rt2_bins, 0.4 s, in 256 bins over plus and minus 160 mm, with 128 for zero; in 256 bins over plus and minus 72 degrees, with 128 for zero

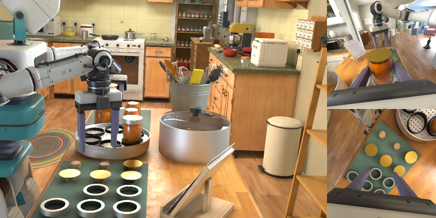R 396 -394 140, 0 0 -100, 90 43 0, 87. L 406 -105 200, 0 -94 -34, -100 0 0, 71. Camera 496 -1515 561, 8 96 -26, 100 -7 5

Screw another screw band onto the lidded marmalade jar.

0 126 88 87 128 128 154 81 128 128 128 128 128 128 133
